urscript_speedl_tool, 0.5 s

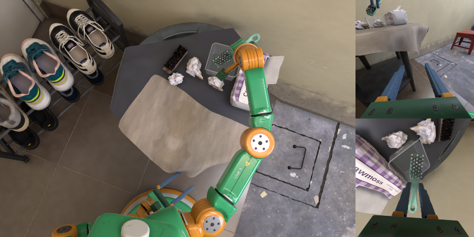R 189 898 427, 3 85 52, -58 -41 71, 21. L 27 1102 27, 76 26 59, 61 0 -79, 56. Camera 1475, 0 98 22, 100 0 0

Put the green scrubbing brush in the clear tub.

speedl(in_tool([0.032, -0.032, 0.079, -0.02, 0.11, -0.07]), a=5) # right
rq_move(157) # right
speedl(in_tool([0.017, 0.012, 0.064, -0.07, -0.08, 0.02]), a=5) # left
rq_move(108) # left
